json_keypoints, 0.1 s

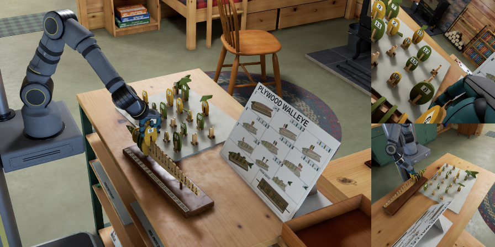R 378 -235 144, -1 13 -99, 99 14 1, 30, tips 13 9 105, 12 66 105, 5 38 53. Base. Camera -118 -1549 1059, 36 76 -53, 90 -43 0
{"arm": {"points": [379.3, -250.5, 262.6, 352.9, -238.8, 143.4, 402.6, -231.6, 143.7], "thumb": [12.6, 8.8, 104.6], "index": [12.3, 65.6, 105.2], "middle": [5.4, 37.8, 53.0]}, "base": [0.0, 0.0, 0.000]}

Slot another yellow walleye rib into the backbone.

{"arm": {"points": [379.8, -250.8, 255.4, 361.0, -238.1, 136.3, 395.4, -233.1, 136.5], "thumb": [13.7, 29.4, 101.7], "index": [14.5, 45.8, 101.3], "middle": [5.4, 37.8, 52.9]}}
